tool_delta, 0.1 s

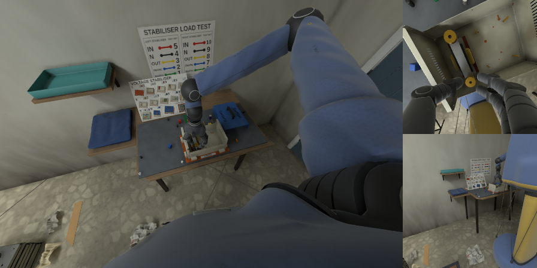R -33 676 444, 0 100 0, 99 0 -16, 29, tips 0 -26 176, 15 25 178, -15 26 178. Base. Head -17 53. Camera 1580, 0 80 60, 100 0 0

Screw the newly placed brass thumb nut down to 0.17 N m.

R498500501500500451501t500500500i500500499m500500500
